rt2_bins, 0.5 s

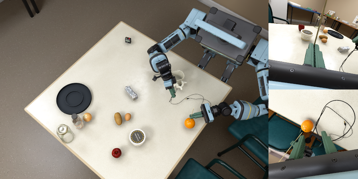R 617 -96 187, 18 56 -81, -79 -41 -46, 41. L 685 76 168, 71 -70 -9, -70 -71 7, 1. Base. Camera 1403 190 1680, -39 -30 -87, -57 82 -3

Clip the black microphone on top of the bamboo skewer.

0 140 150 144 138 174 71 183 128 128 128 128 128 128 255 128 128 128
